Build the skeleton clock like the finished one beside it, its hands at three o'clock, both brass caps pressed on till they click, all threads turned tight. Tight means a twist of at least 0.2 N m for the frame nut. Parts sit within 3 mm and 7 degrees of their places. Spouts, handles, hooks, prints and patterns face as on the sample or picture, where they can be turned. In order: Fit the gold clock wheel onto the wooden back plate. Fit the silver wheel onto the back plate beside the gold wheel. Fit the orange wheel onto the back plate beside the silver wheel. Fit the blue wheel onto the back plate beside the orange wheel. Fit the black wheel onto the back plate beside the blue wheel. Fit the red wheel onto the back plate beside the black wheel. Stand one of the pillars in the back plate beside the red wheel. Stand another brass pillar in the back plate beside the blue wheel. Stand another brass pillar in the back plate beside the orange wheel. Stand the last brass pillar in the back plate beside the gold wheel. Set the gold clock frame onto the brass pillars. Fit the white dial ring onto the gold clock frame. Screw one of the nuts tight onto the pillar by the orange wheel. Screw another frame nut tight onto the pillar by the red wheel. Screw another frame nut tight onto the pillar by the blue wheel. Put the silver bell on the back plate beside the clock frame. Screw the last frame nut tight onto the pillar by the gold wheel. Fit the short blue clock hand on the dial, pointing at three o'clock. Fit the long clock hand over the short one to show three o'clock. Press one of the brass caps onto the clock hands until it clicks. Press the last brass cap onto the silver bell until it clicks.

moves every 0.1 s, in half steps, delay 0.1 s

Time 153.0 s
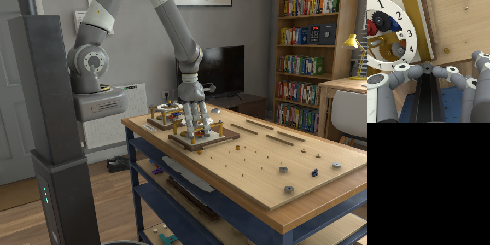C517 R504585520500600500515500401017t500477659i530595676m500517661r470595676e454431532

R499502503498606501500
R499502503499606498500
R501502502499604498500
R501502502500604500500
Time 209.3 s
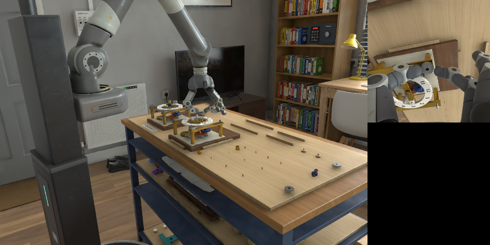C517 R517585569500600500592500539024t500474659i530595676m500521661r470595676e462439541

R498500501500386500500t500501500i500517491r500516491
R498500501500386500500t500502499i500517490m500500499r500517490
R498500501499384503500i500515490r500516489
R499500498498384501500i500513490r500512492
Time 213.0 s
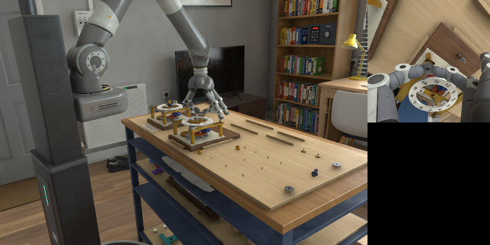C517 R517585568500600501586501449016t500478658i530607670m500517660r470601673e459439547

Rt500517490i500493504m500476485r500497502
R501502502500498500500
Ri500494503m500475484r500497501
R500500500500500500500
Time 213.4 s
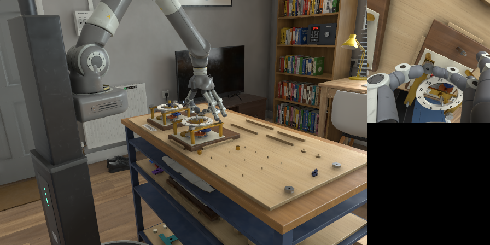C517 R517585568500600500579500439016t500478658i530601674m500517660r470598675e458439549

hold
Rt500518489i500497501r500499501
hold
Rt500516490m500477485r500499501
R501500502500490500500t500508496i500501500m500489494r500499500
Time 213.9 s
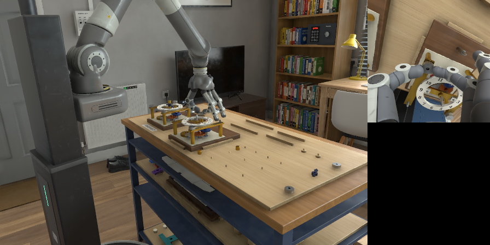C517 R517585568500600500579500439016t500478658i530595676m500517660r470596676e458439549

R501500502500476500500t500499500m500500501r500500499
R502502503500444500500t500498500m500502500r500501499
R502502503500408500500t500496500m500503500
R501502502500390500500t500495500m500505500
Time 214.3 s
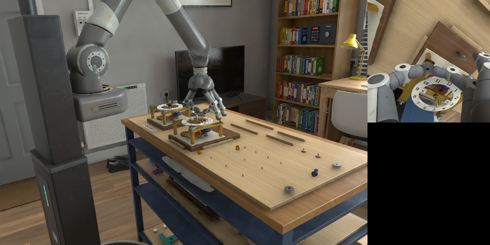C517 R517585568500600500591500458017t500477658i530596676m500517660r470595676e459439547

R500500500500386500500
R500500500500384500500
R498500501500384500500t500501500i500514492r500513493
R498500501500384500500i500520488r500517491
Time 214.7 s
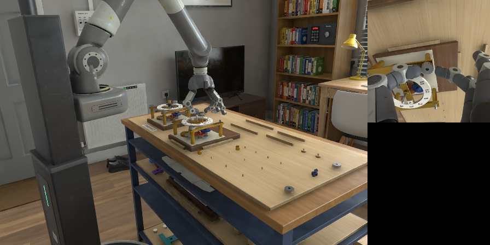C517 R517586569500600500586500552026t500473658i530596676m500522660r470596675e464439538

R498500501500386500500t500502500i500522486r500517490
R498500501500386500500i500516489r500515490
R497500499500384500500i500510492r500513490
R497500499500384500500t500501500
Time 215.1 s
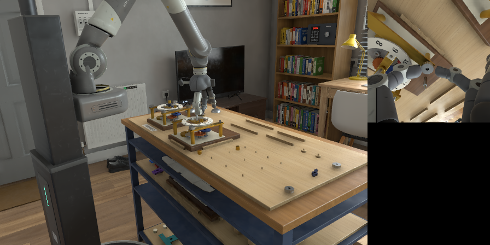C517 R517586569500600500525500597025t500474658i530619662m500522660r470614665e467439532

R499500498500386500500i500503497
R499500498500386500500r500503498
R499500498500386500500i500504496
R499500498500386500500
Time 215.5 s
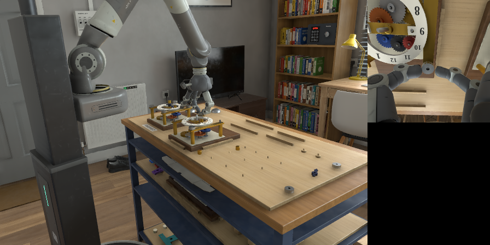C517 R516585569500600501440500580024t500475658i530622660m500522660r470624658e471440525

R499500498500390500500
R500500500500420500500r500502498
R500500500500466500500i500503497r500502498
hold
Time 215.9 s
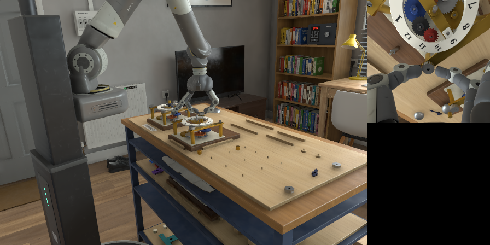C517 R516585568500600500401500515024t500475658i530622660m500522660r470623659e475442518

Ri500505496
R500500500500500500500t500501500i500504497m500499500r500502498
R500500500500502500500t500505500m500494500
R500500500500504500500
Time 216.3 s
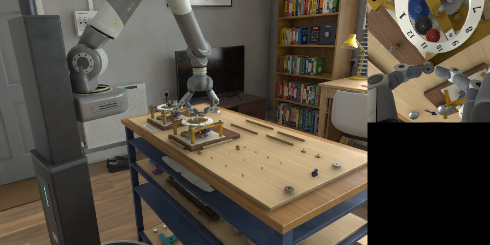C517 R516585569500600500401500512024t500475658i530624658m500522660r470622659e475442518

R500500500500512500500t500505500m500494500
R500500500500526500500t500502498m500494497r500502498
R500502500500556500500i500499501r500501499
R498502501500590500500i500498501r500499500
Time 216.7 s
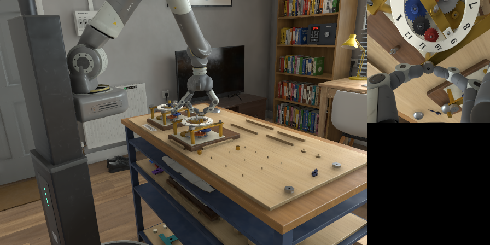C517 R516585569500600500403500523018t500478659i530623658m500519661r470622660e474441519

R500502500500608500500t500503498i500498502
R500502500500614500500i500498502r500500499
R500500500500614500500t500505498i500495504m500493497r500502498
R503500501500614500500t500506498i500497502m500492497r500503498
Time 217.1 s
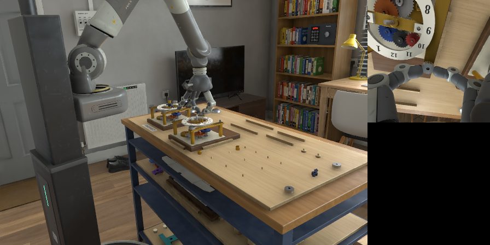C517 R516586569500600500455500590018t500477658i530621660m500518660r470616665e470439527

R503500501500614500500
R503500501500614500500t500507497i500497502m500491496r500503498
R503502501500614500500i500494504m500489495
R502502499500614500500
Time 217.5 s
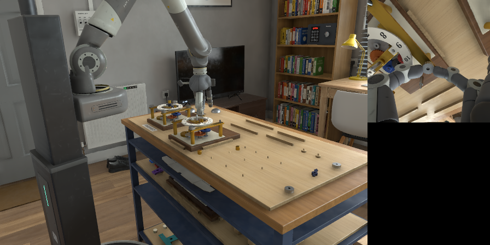C517 R517585569500600500530500595018t500477658i530618662m500518660r470617664e467439533

R502502499500612500500t500508496i500495504m500488494r500499500
R502502499500612500500
R502502499500614500500t500509495i500497502m500487493r500498502
R502502499500614500500t500510495m500486493r500494504
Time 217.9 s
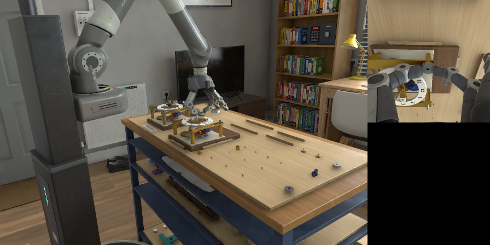C517 R517586568500600500596500528018t500477658i530612667m500518660r470616664e462439542

R500502500500612500500i500498501r500493505
R500502500499612498500t500511495i500498501m500484492r500496503
R500502500499582498500t500511494i500497502r500496503
R501502502500536500500t500512494m500483491r500496502
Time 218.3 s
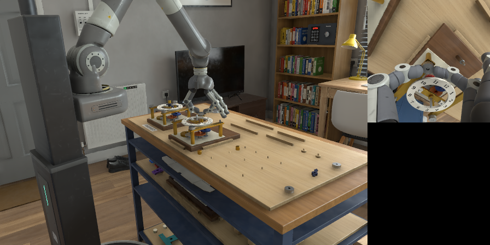C517 R517586568500600500588500453018t500477658i530609669m500518660r470611668e459439547

R503502501i500497502m500482490r500498501
Rr500498501
R500500500500500500500t500513493i500497501m500481489r500497502
hold
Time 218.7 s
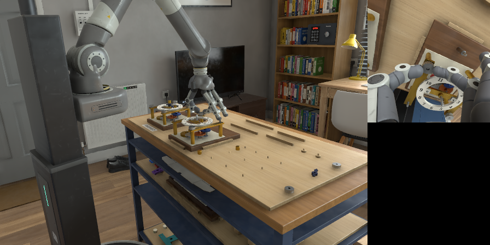C517 R517586568500600500579500439018t500477658i530606671m500518660r470608670e458439549

Rt500514492i500497501m500479488r500496502
hold
Rt500515492i500498502m500478487r500497501
R501500502500492500500t500508496i500499501m500487494r500499500
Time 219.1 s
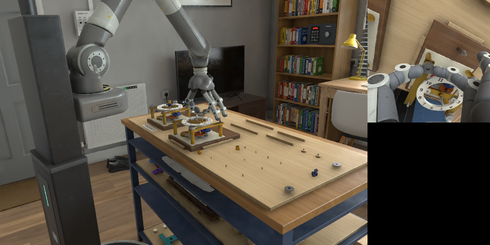C517 R517585568500600500579501439017t500477658i530602672m500518660r470603672e458439549

R501502502499480498500t500501500i500501500m500499500r500501499
R503502501499456498500t500498500i500501499m500501500r500502499
R503502501500420500500t500497500m500503500
R501502502500394500500t500496500m500504500
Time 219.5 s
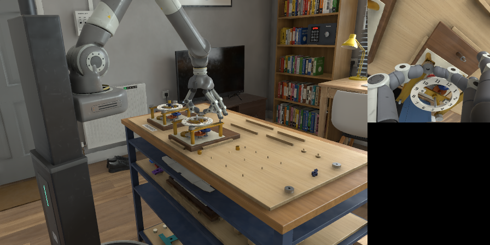C517 R517585568500600500592500461018t500477658i530603672m500518660r470603672e459439547

R501502502500384500500
R498500501500384500500i500503498m500503500r500503499
R498500501500384500500t500501500i500512493m500501500r500511494
R498500501500386500500i500516490r500514491
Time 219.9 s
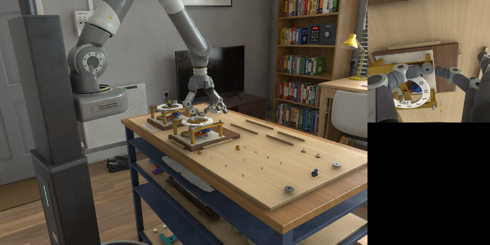C517 R517586569500600500589500546026t500474658i530604671m500522661r470606671e463439540

R500500500498386501500i500516489r500513490
R498500501498384501500t500501499i500510492r500506495
R498500501500386500500i500506495r500505496
R497500499500386500500
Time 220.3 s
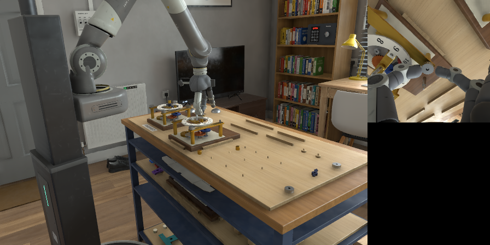C517 R517586569500600500509500600024t500475658i530622659m500523661r470617664e468439532

R499500498500384500500i500502498r500505496
R499500498500384500500i500501499r500505496
R499500498500386500500r500504496
R499500498500388500500
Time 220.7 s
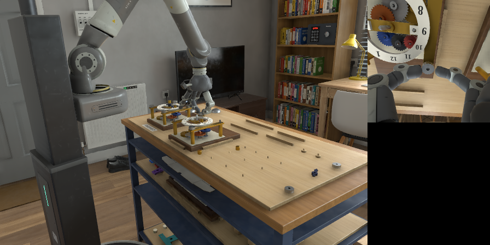C517 R516586569501600500436500577024t500475658i530624657m500523661r470622660e471440526

R499500498498388501500r500504497
R499500498498408501500r500503497
R500500500500452500500r500504496
Rr500502498
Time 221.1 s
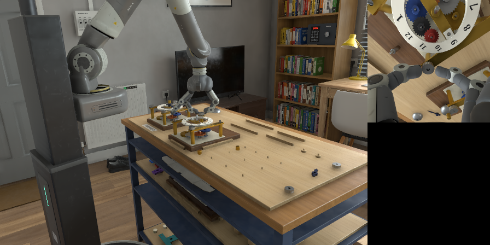C517 R516586568500600500401500513024t500475657i530624657m500523661r470624658e475442519

Rr500501499
hold
Rt500505500m500494499
R500500500501502502500
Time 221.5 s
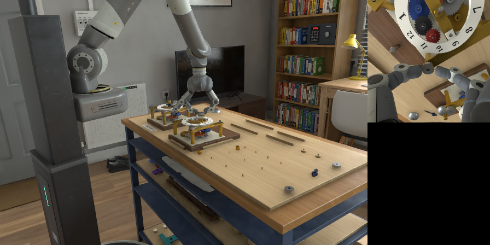C517 R516586568500600500401500513024t500475657i530624657m500523661r470625657e475442519

R500500500501508502500
R498500501500522500500t500499500m500499500
R498500501500546500500t500504498i500498502m500491496r500497502
R499502503500580500500t500510494i500493506m500482490r500493506
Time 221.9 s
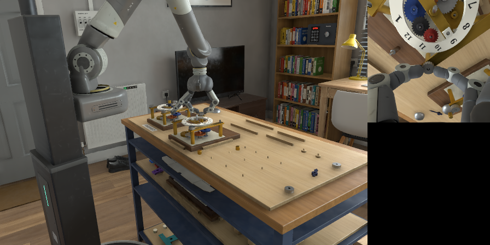C517 R516585569500600500403500525018t500477658i530624657m500519660r470625657e475441519

R501502502500604500500t500517490m500475484r500493506
R501502502500612500500i500492506r500492506
R501502502500614500500t500518490i500492506m500473484r500492506
R501502502500614500500i500492506r500492506
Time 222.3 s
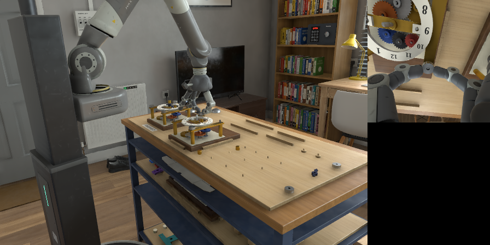C517 R516586569500600500459500591018t500477658i530615664m500518660r470615664e470440527

R500502500500614500500i500492505r500492505
R500502500500614500500i500492505r500492505
R502502499500614500500i500492505r500492505
R502502499500614500500i500492505r500492505
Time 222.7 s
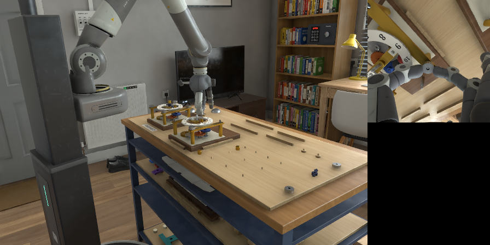C517 R517586569500600500534500594018t500477658i530607670m500518660r470607670e467439532

R500502500500614500500t500518489i500492505r500492504
R500502500500614500500i500494503r500493504
R500502500500614500500
R500502500499614498500r500496502
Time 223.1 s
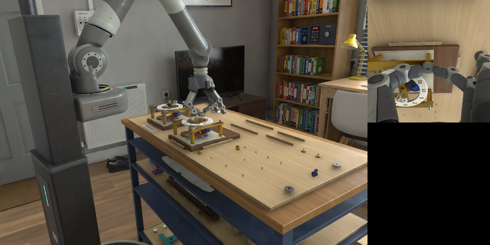C517 R517586568499600500597501524017t500477659i530598675m500518660r470598675e463439541

R500502500499614498500i500498501
R500502500500614500500
R500502500500596500500
R501502502499550498500
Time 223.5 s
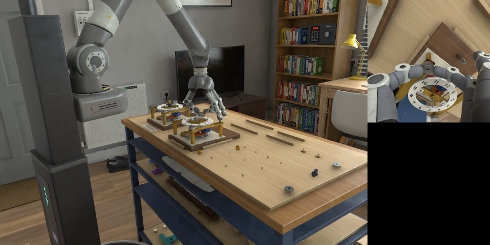C517 R517586568499600500583501445017t500477659i530596676m500518660r470595676e458439548

hold
R501502502500500500500
hold
R500500500
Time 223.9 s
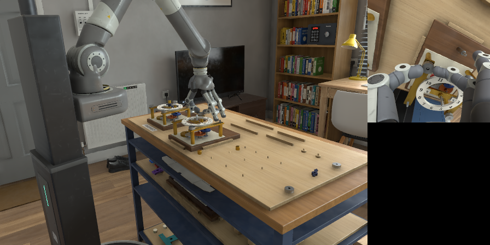C517 R517586568500600500579500439017t500477659i530596676m500518660r470595676e458439549

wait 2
R500500500500500500500
R501500502500498500500t500513492m500481489
R501502502500486500500t500504498m500494497
R501502502500466500500t500499500m500501500
R502502503500430500500t500497500m500502500
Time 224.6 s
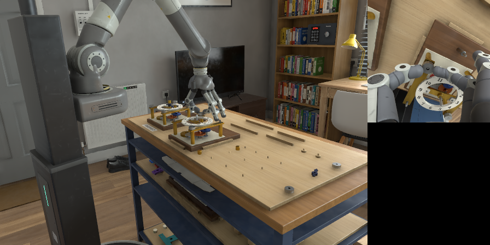C517 R517586568500600500584500446018t500477659i530596676m500518660r470595676e459439548

R502502503500400500500t500496500m500504500
R501500502500386500500
R500500500500384500500t500499500i500513493m500503500r500514493
R500500500500384500500i500520488r500519489
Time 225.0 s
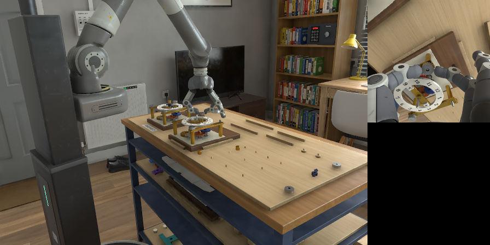C517 R517586569500600500600500507023t500474658i530596676m500521660r470595676e462439543

R498500501500384500500i500520487r500523486
R498500501500386500500t500501500i500514490
R497500499500386500500i500511491r500512491
R497500499501384502500i500508494
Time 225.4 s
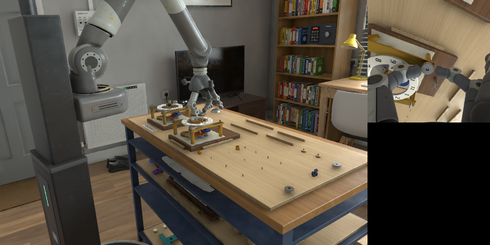C517 R517586569500600500557500582025t500474658i530616664m500522660r470618663e466439536

R500500500501384502500r500505496
R500500500500386500500i500503498
R499500498500386500500
R497500499500384500500
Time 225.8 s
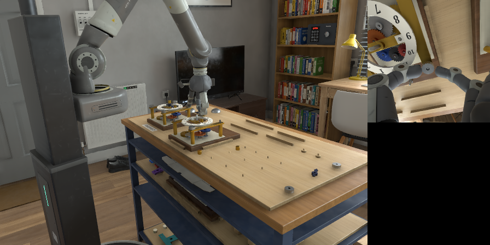C517 R517586569500600500472500596024t500475658i530624657m500522660r470624658e470439528

R499500498500386500500r500502498
R499500498500388500500
R499500498500398500500i500502498
R500500500500438500500r500503497
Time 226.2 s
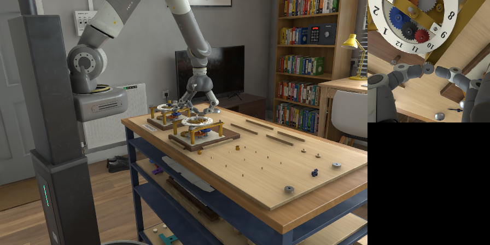C517 R516586569500600500405500530024t500475658i530623659m500522660r470622659e475441519

R500502500500480500500
hold
hold
R500498500t500504500i500502498m500495500r500502498
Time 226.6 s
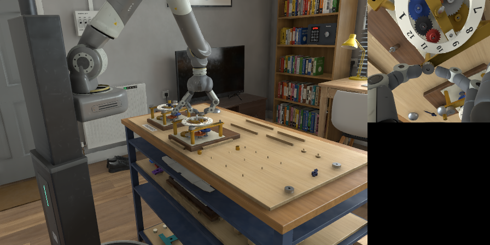C517 R516586568500600500401500512024t500475658i530623659m500522660r470622659e475442519

R500498500500506500500t500505500
R500498500500520500500m500495500
R500500500500536500500t500504500m500494500r500503497
R498500501500568500500t500502498i500502498m500495497r500503497
